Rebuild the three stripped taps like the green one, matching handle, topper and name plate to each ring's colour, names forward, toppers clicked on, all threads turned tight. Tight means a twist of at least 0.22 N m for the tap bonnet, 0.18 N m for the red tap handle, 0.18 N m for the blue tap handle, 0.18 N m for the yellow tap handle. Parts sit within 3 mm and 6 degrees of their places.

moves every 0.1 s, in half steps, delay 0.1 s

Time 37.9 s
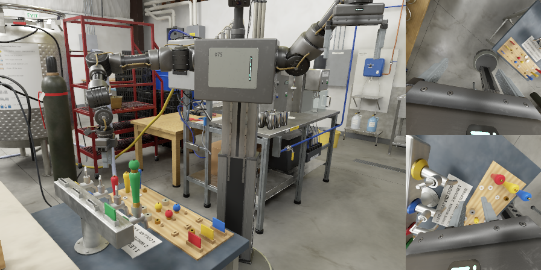C515 R399618537500600501516499599036e380512581 L596499442500600500405500531110e628432496

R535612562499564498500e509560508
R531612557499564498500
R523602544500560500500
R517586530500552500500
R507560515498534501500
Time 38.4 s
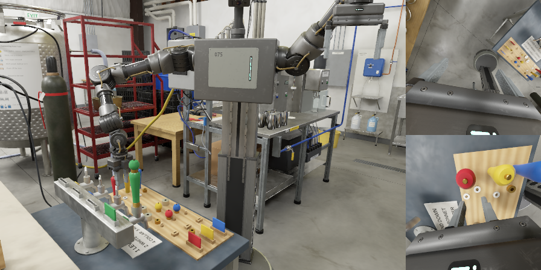C515 R407646551500600501566499575036e384529581 L596499443500600500405500531110e628432496

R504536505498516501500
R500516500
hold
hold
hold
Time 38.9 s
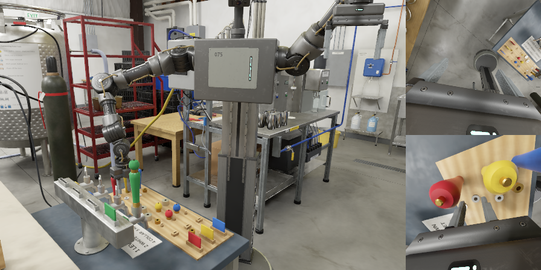C515 R408653552500600500574500567036e385532580 L596499442500600500405500531110e628432496

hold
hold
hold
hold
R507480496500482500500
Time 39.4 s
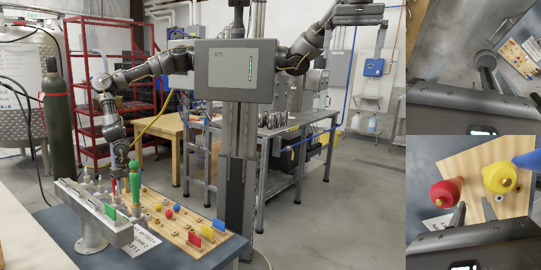C515 R408653552500600500574500567036e385532580 L596499442500600500405500531110e628432496

R519462492500458500500
R549460478500432500500e499480470
R573474466502414499500e510496440
R573502463502414499500e521516431
R553528473500428500500e524528441
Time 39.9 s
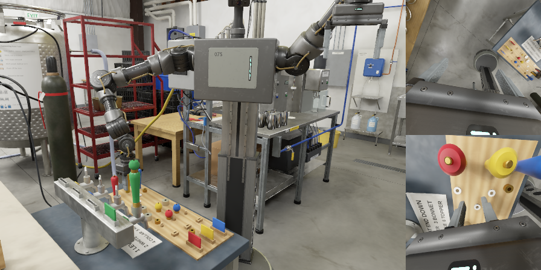C515 R417646548500600500539500592036e385529574 L596499443500600500405500531110e628431496

R527536486500454500500e519526464
R509530495500474500500
R500516500
hold
hold
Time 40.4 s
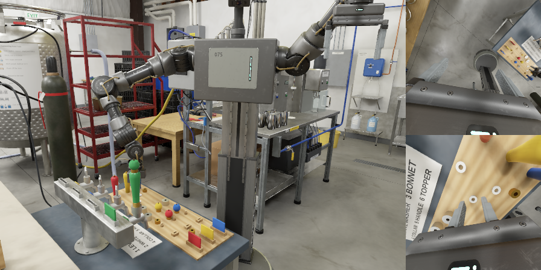C515 R424653544500600500501500600036e389535566 L596499442500600500405500531110e628432496

hold
R500500500
hold
hold
hold
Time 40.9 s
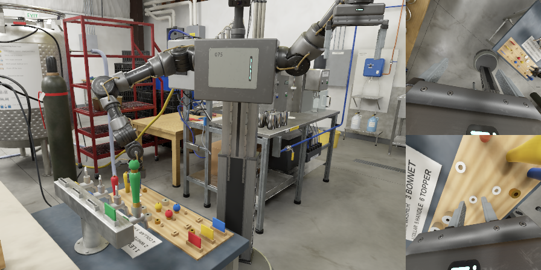C515 R424653544500600500502500600036e389535566 L596499442500600500405500531110e628432496

hold
R501482507500508500500
R502466519500520500500
R501466546500530500500
R499478571500536500500
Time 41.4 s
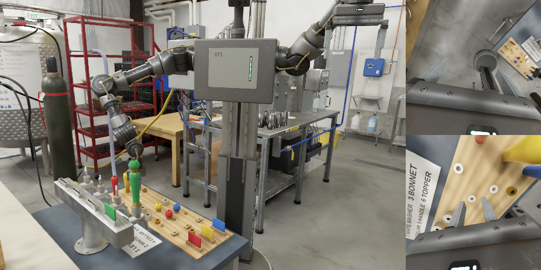C515 R424649546500600500508500600036e388533568 L596499442500600500405500531110e628432496

R497504572500536500500
R496526552500532500500
R497532525500520500500
R498526507500510500500
R502514499
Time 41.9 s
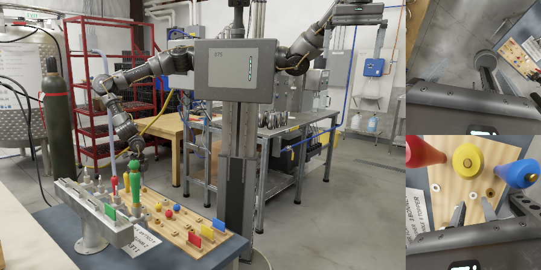C515 R423651560500600500535500594036e385533579 L596499443500600500405500531110e628432496

hold
hold
hold
R500500500
hold
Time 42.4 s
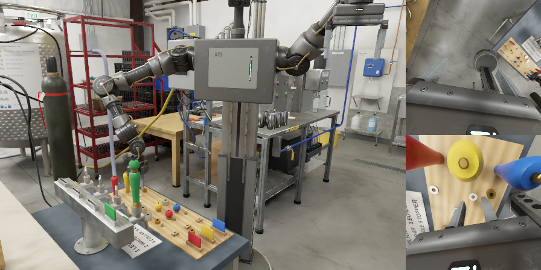C515 R423653560500600500536500593036e386535579 L596499443500600500405500531110e628432496

hold
R500522500e507512489
R500542500e513524484
R501544502e516528485
R500532500
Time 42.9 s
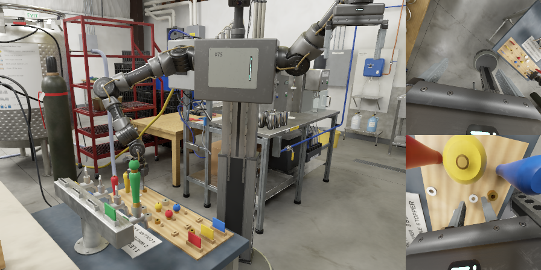C515 R423658559500600500536500593036e388539577 L596499442500600500405500531110e629432496

R498518501
hold
hold
R500498500500500500464
hold
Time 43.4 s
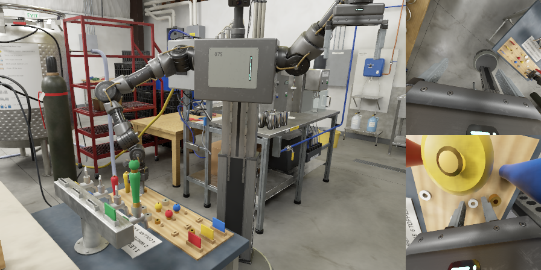C515 R423661560500600500536500593036e389540576 L596499442500600500405500531110e629432496

hold
hold
hold
hold
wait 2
R501476494500496500500
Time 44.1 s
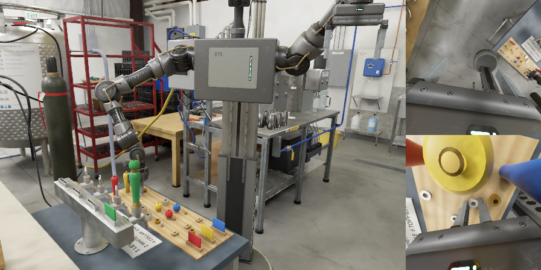C515 R423661560500600500536500593021e389540576 L596499442500600500405500531110e629432496

R502452483500492500500
R500432453500484500500
R499426423500478500500
R500420402500474500500e496450439
R501420396503474500500
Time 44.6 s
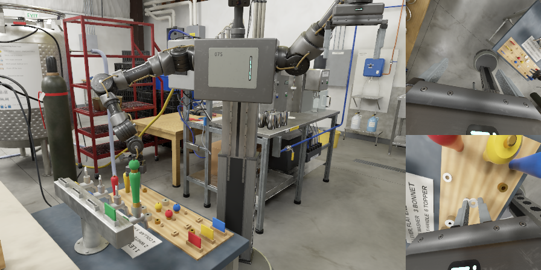C515 R423647548500600499524500597021e386532573 L596499443500600500405500531110e629432496

R501418393501476502500
R502420395500480500500
R502420395500480500500
R500422392500478500500e521450428
R501424391500478500500e526448427
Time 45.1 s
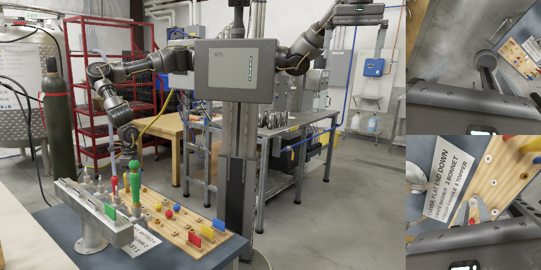C515 R424626521500600500504500600021e388520557 L596499442500600500405500531110e628432496

R501426388500476500500e530448429
R501430388500474500500
R502434385500472500500
R502440385501470502500
R502448385500468500500
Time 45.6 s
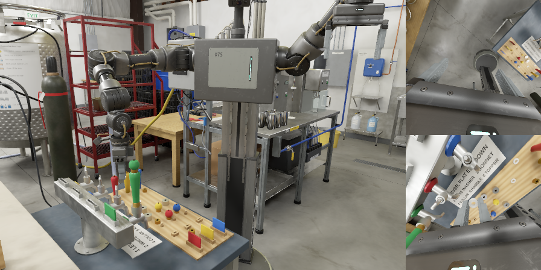C515 R424606489501600501478499597021e400506534 L596499442500600500405500531110e628432496

R501470403498470501500
R502490426498476501500
R501510458498484501500
R499520483500492500500
R497518500
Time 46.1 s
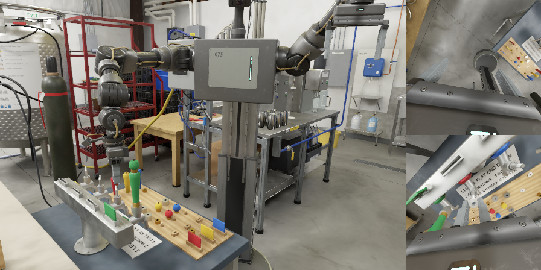C515 R425604472500600501460499592021e410505523 L596499442500600500405500531110e628432496

hold
hold
hold
R502500499
hold
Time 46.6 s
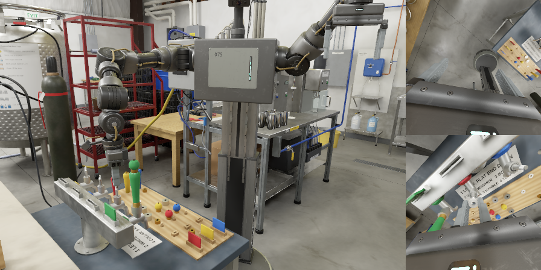C515 R425605472500600501460499592021e410506523 L596499442500600500405500531110e628432496

hold
hold
hold
R500502500
R500506500
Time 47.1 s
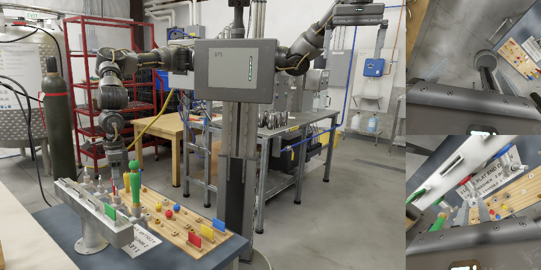C515 R425605472500600501460499592021e410506523 L596499442500600500405500531110e628432496

R500510500
R500512500
R500512500
R500512500
R500512500
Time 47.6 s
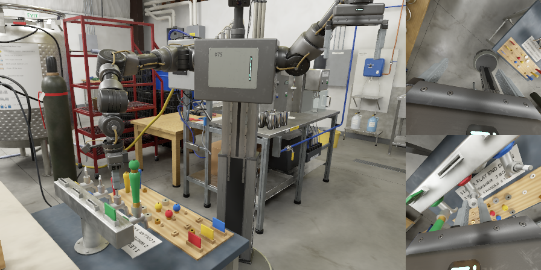C515 R425608472500600501460499592021e411508523 L596499442500600500405500531110e628432496

R500510500
R501510502
R501512502
R500512500
R498512501
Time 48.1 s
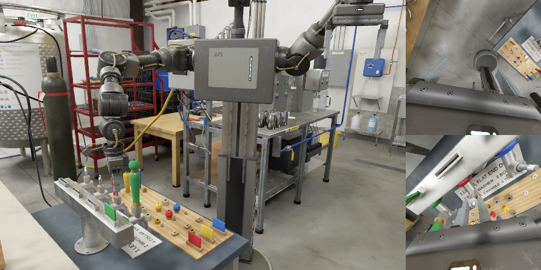C515 R425611472500600501460499592021e412509523 L596499442500600500405500531110e628432496

R500512500
R500512500
R500510500e505500496
R498510501
R500510500
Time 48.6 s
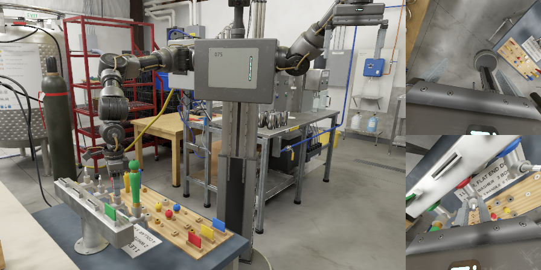C515 R425614472500600501460499592021e412511522 L596499442500600500405500531110e628432496

R500512500
R500512500
R501510502
hold
R500500500
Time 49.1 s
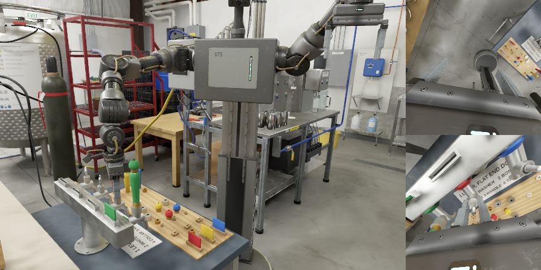C515 R424616472500600501460499592021e413513522 L596499442500600500405500531110e628432496

hold
hold
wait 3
R501500502500500500510
hold
R500500500
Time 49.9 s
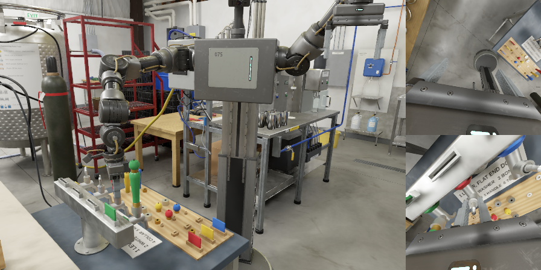C515 R425616472500600501460499592021e413513522 L596499442500600500405500531110e628432496

hold
hold
hold
R503490503498498501500
R507472505
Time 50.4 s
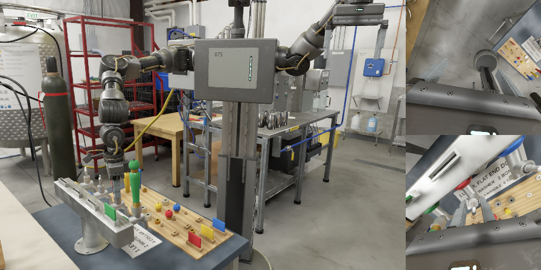C515 R425616472500600501460499591031e413512522 L596499442500600500405500531110e628432496

R520466518500496500505
R540478542500494500500
R551502572500492500500
R546526597502490499500
R530544612502490499500
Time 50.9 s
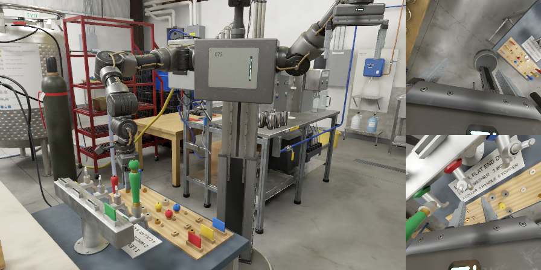C515 R434614486500600500454500589036e406510528 L596499442500600500405500531110e628432496

R511554618500492500500e459530551
R498560618500494500500e459532557
R488564615500494497500e459538564
R482564610500494497500
R476566610500494500500
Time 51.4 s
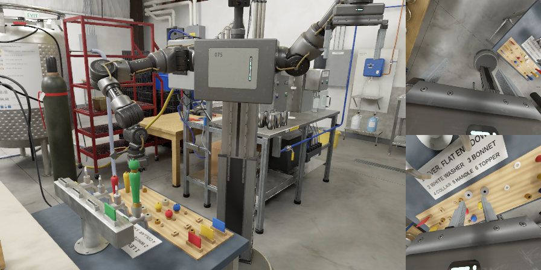C515 R434627513500600500449500586036e397517540 L596499442500600500405500531110e628432496

R473566610500492500500e467548583
R472566608500492500500e469550592
R474566598500494500500
R480566576500494500500
R487560547
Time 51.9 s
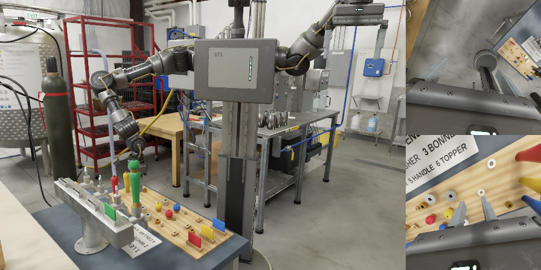C515 R427645539500600500444500583036e389529560 L596499443500600500405500531110e628432496

R494544521500498500500
R499526506500498500500
R502510499
hold
R500500500
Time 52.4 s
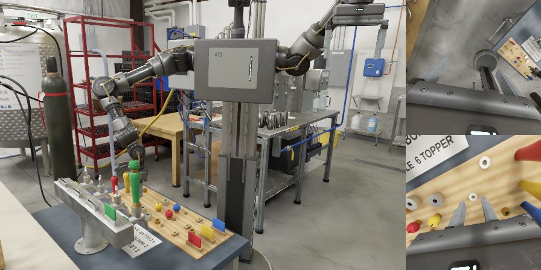C515 R426653543500600501442500582036e390535564 L596499442500600500405500531110e628432496

hold
hold
hold
R500522500
R500540500
R501544502
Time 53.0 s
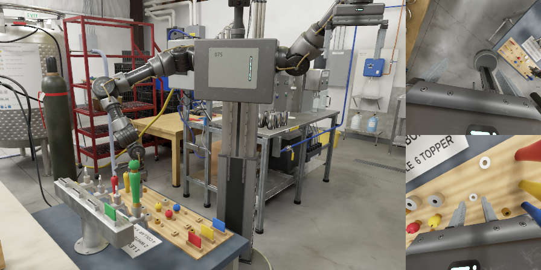C515 R426656544500600501442500582036e392538564 L596499442500600500405500531110e628432496

R500532500
R500518500
hold
hold
R500500500500500500464
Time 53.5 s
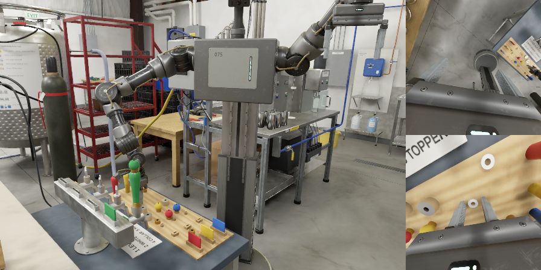C515 R426662544500600500442500582036e393541563 L596499442500600500405500531110e628432496

hold
R500500500
hold
hold
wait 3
R498474494
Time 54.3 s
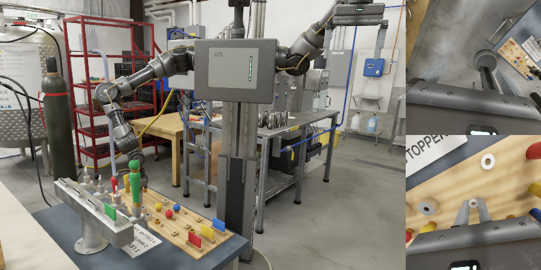C515 R426662544500600501442500582020e393541563 L596499442500600500405500531110e628432496

R494448487500498500500e482460497
R482422463500494500500
R470408442500492500500
R464400424500492500500
R461398421500492500500
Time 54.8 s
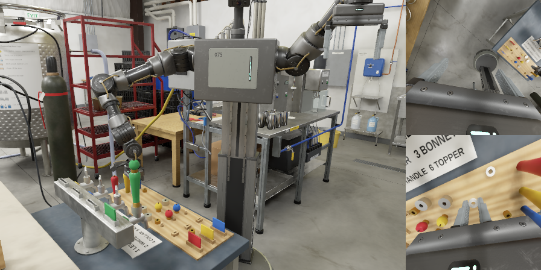C515 R422647536500600500440500580020e389530562 L596499442500600500405500531110e628432496

R459396418501492502500e493428472
R461400418503492500500e497428468
R460400414502492499500e502430467
R460404414500492500500
R461408411500490500500
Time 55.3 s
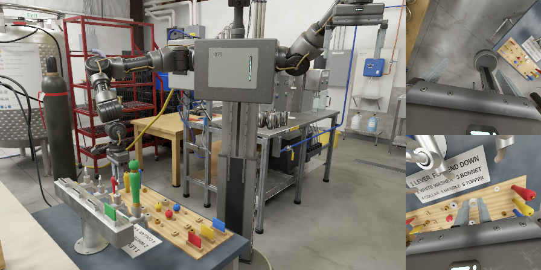C515 R412621515501600500434500575020e387512555 L596499442500600500405500531110e628432496

R462416412501490502500
R468442426501492502500
R478468441500494500500
R488498466500494500500
R493516485
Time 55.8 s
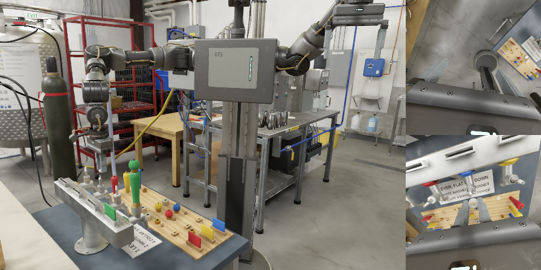C515 R404603495501600501429500570020e392502546 L596499442500600500405500531110e628432496

R497518497
R498508501498500501500
hold
hold
hold
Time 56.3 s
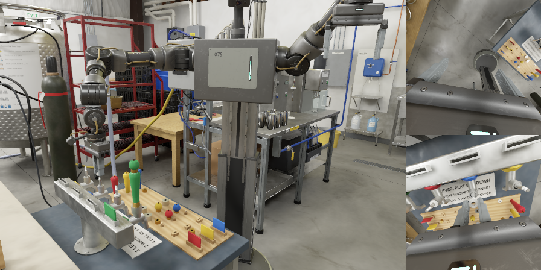C515 R403606493500600500427500569020e393504544 L596499442500600500405500531110e628432496

hold
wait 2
R500502500
R500504500
R502508499
R502510499
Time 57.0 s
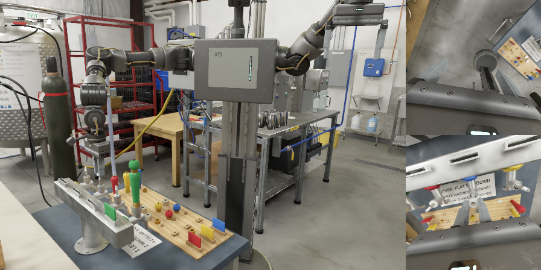C515 R403606493500600500428500569020e393504544 L596499442500600500405500531110e628432496

R500512500
R500510500
R500510500
R501512502
R501512502
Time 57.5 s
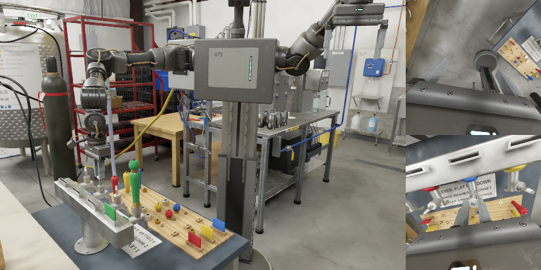C515 R403609493500600500428500569020e393506543 L596499442500600500405500531110e628432496

R500512500
R500510500
R500512500
R500512500
R500512500
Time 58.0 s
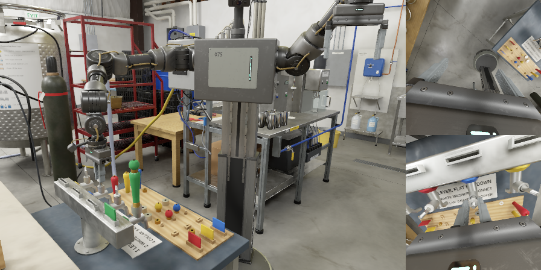C515 R403612493500600500428500569020e394508543 L596499442500600500405500531110e628432496

R500512500
R500512500
R498510501
R498510501
R501512502
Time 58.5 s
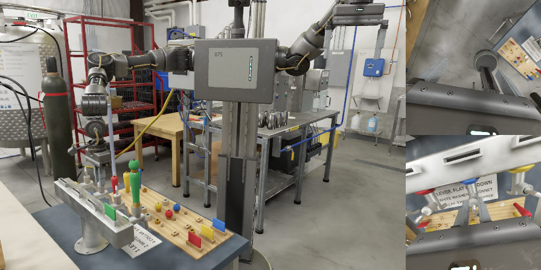C515 R403615493500600500428500569020e394510542 L596499442500600500405500531110e628432496

R501512502
hold
R500500500
hold
hold
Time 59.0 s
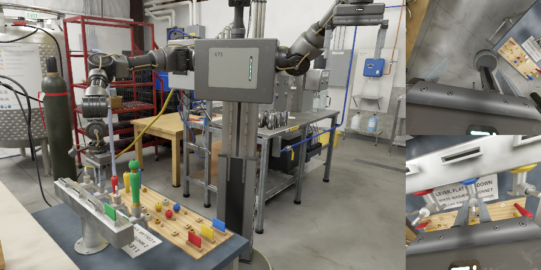C515 R403617493500600500427500569020e395511542 L596499442500600500405500531110e628432496

hold
hold
hold
R500500500500500500511
hold
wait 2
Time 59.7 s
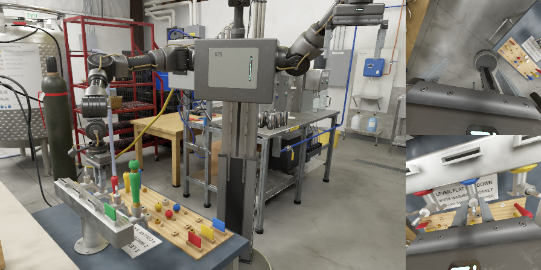C515 R403617493500600500428500569031e395511542 L596499442500600500405500531110e628432496

R501496502
R503480503500506500500
R509466508500514500504
R526476528500526500500
R539496551500538500500
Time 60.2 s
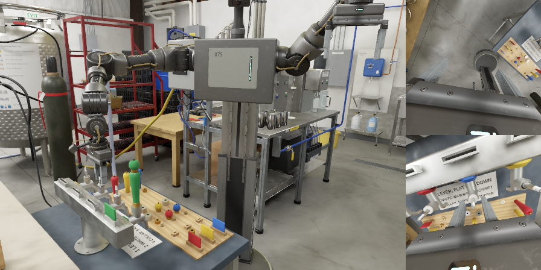C515 R405612495500600500435500576035e393509545 L596499442500600500405500531110e628432496

R539524576500550500500
R530546594500554500500
R515564604502552499500
R499572604500548497500e477538570
R487574598499542498500
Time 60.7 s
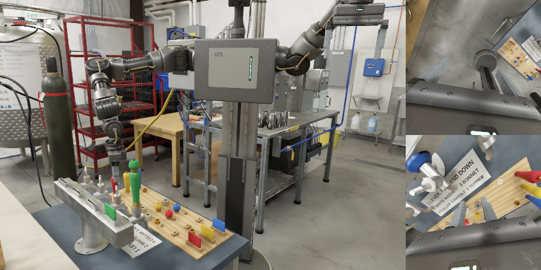C515 R411624519500600501474500596035e386517560 L596499442500600500405500531110e628432496

R482576595500538500500
R477580591500538500500
R476582584500538500500
R481580559500536500500
R488572533500530500500
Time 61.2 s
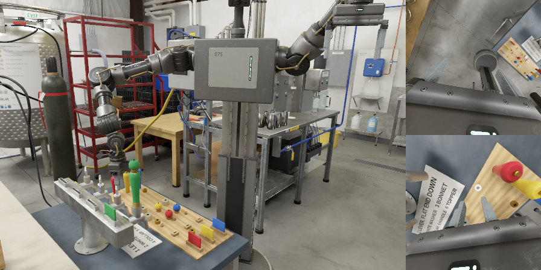C515 R406645540500600501508499600035e385528574 L596499443500600500405500531110e629432496

R497552513500518500500
R500534503500508500500
R502514499
R500504500498502501500
hold
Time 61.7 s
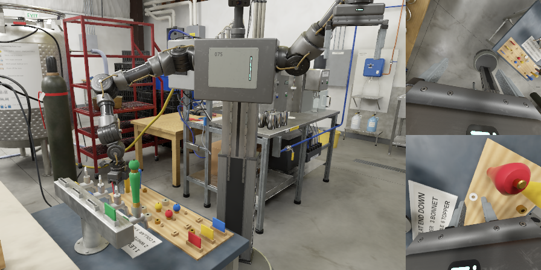C515 R405653542501600501516499599035e387533574 L596499442500600500405500531110e629432496

R500500500500500500500
R500500500
hold
hold
hold
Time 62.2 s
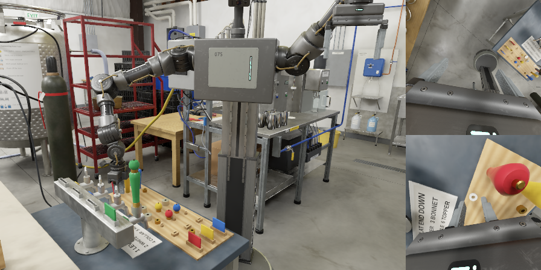C515 R405653542500600500517500599035e386533574 L596499442500600500405500531110e629432496

hold
R500520500e507510486
R500540500
R501544502
R500532500
R500518500
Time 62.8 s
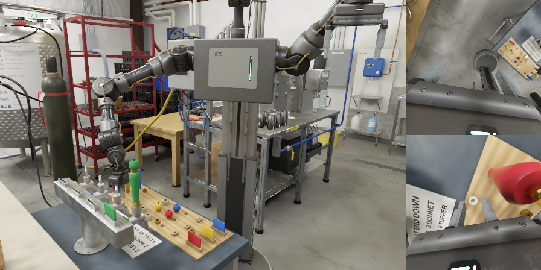C515 R405660542501600500517499599035e389538571 L596499442500600500405500531110e629431496

hold
hold
R500498500500500500464
hold
hold
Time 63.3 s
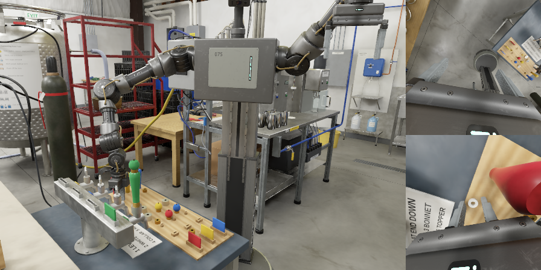C515 R405661542500600500517500599035e390538571 L596499442500600500405500531110e629432496

hold
hold
hold
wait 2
R499478498500496500500
R498454494500488500500
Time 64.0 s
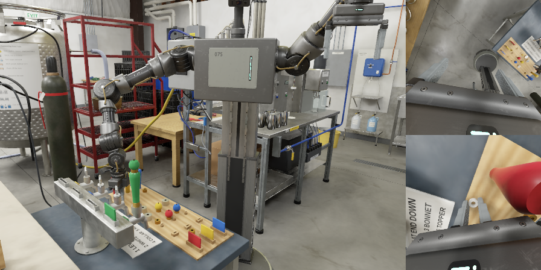C515 R405661542500600500517500599021e390538571 L596499442500600500405500531110e629432496

R493424482500480500500
R487404472500474500500
R478392461500472500500e476428502
R475388456500470500500e480428498
R468388451502466499500e485430497
